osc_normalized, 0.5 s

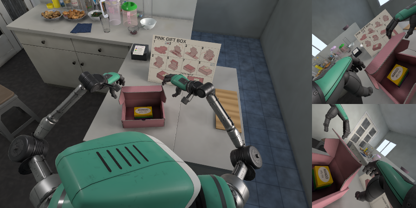R 657 -126 981, 36 33 -87, 63 60 49, 65, tips 15 7 124, 21 86 125, 4 87 125, -12 87 121, -27 90 109. L 617 128 1020, 17 -12 -98, -91 36 -21, 64, tips 15 -8 124, 21 -86 125, 4 -86 125, -13 -87 122, -27 -89 109. Base. Camera -25 -18 1672, 64 -4 -76, -3 -100 2

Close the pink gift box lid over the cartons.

[-0.046, 0.123, 0.015, 0.059, -0.078, 0.020, -0.35, 0.000, 0.000, 0.000, 0.000, 0.000, 0.000, 0.000, 0.000, 0.000, 0.000, 0.000, 0.000, 0.000, 0.000, 0.000, 0.085, 0.223, -0.114, -0.152, -0.394, -0.346, -0.33, 0.000, 0.000, 0.000, 0.000, 0.000, 0.000, 0.000, 0.000, 0.000, 0.000, 0.000, 0.000, 0.000, 0.000, 0.000, 0.000, 0.000, 0.000]
